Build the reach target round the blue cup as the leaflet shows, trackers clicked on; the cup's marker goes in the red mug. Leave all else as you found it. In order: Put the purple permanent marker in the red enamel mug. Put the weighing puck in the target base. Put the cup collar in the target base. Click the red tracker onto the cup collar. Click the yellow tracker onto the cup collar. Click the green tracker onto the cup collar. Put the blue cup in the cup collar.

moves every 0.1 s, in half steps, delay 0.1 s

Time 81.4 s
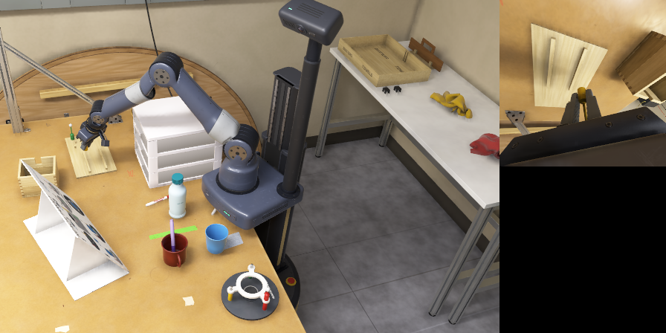C539 R371829655462590522450500413015e454718632

R559482405500494500500
R561484407500494500500
R562484405499492498500
R563484407499492498500
R563484407500492500500
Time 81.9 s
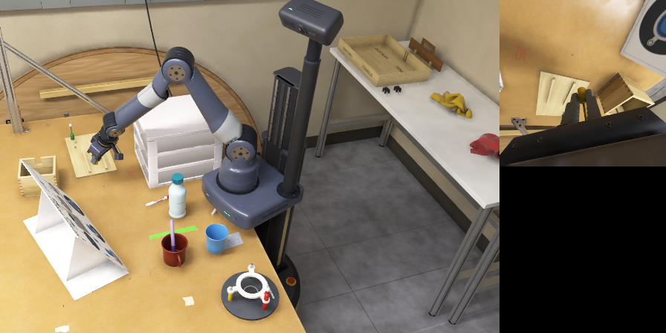C539 R388824629460590519456500410015e466707619

R562484408500492500500
R565484408499490498500
R568486409499488498500
R569488410499488498500
R570488412499486498500
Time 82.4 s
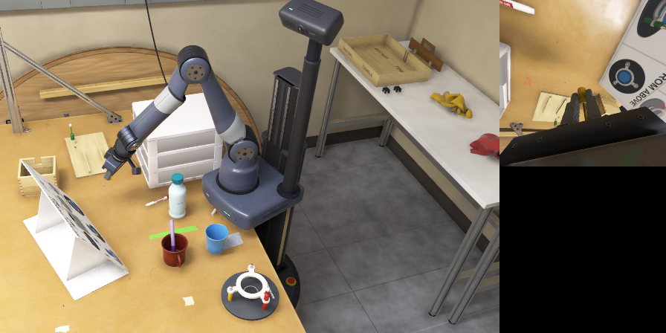C539 R406820605459590516465500406015e479700609

R571490413499486498500
R573490412500484500500
R574492414500484500500
R575492415499482498500
R577494417499480498500
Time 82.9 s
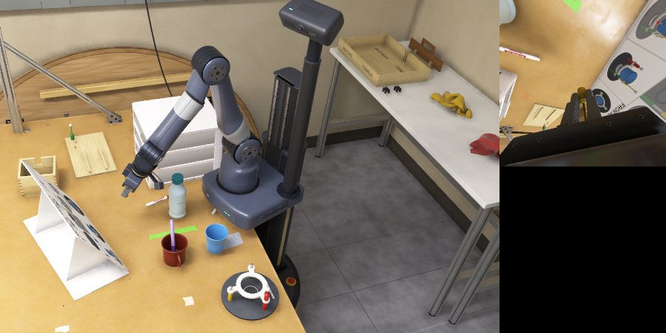C539 R426818581457590509480500402015e492696602

R578496418499480498500
R579496417499478498500
R582496417499476498500
R582498420499476498500
R585500423500474497500
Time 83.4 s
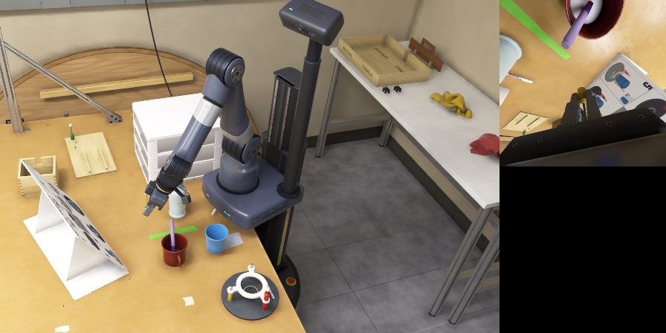C539 R448817559456590500500500400015e502694597

R586500425500474497500
R587502424499472498500
R589504425499472498500
R589506425499470498500
R590506427499470498500
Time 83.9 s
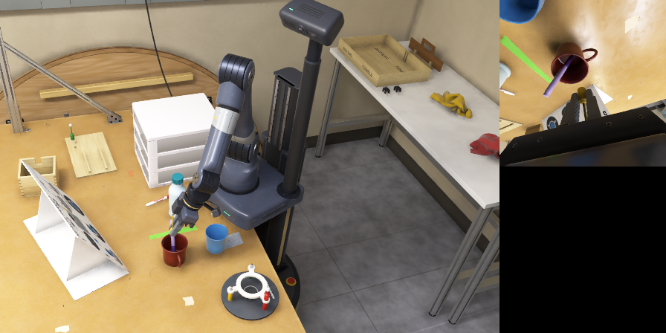C539 R472817539457590489526500403015e511695591

R591508428502470499500
R592508430502468499500
R592510430499466498500
R594512431499466498500
R595516433499466498500
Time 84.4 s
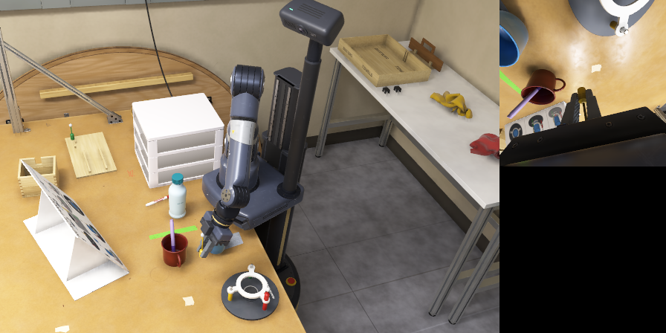C539 R497820520462590477553501415015e519698582

R593520434499466498500
R583528443500468500500
R569538454500474500500
R540540473499484498500
R511536491
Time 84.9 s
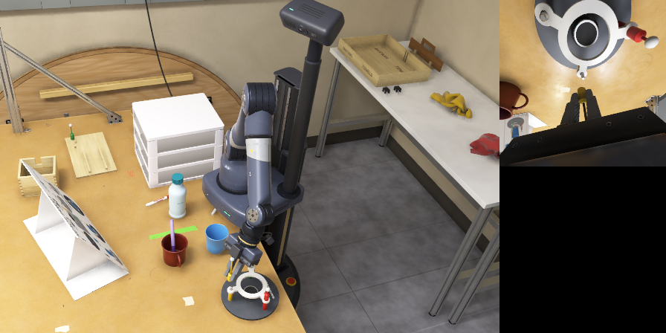C539 R517828506469590469573501431015e528705570

R498520501
hold
hold
R498500501
hold
R498500501
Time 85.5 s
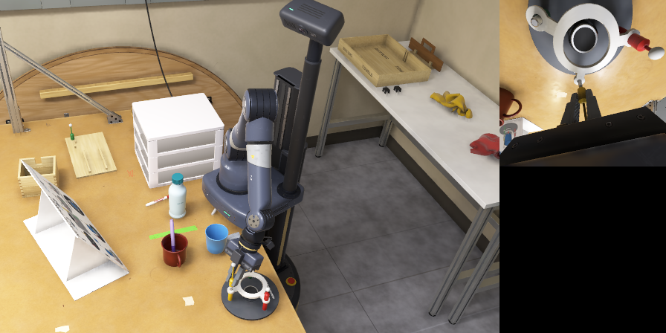C539 R517831506470590468573501432015e528706568

R500504503
R498508504502504499500
R498510504502508499500
R498510501500512500500
R498510501500516500500
